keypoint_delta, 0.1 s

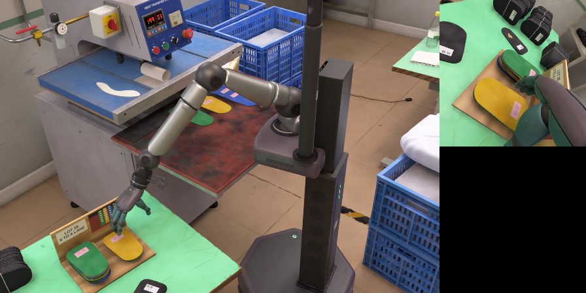R -361 1195 1245, 0 100 0, -72 0 -69, 96, tips 15 -18 120, 21 111 121, 4 111 123, -13 112 119, -27 106 101. Base. Camera 1296, -3 58 82, 100 5 0

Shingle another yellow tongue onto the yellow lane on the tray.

R496505494t500500500i500499501m500500500r500500500l499504497 B500500500
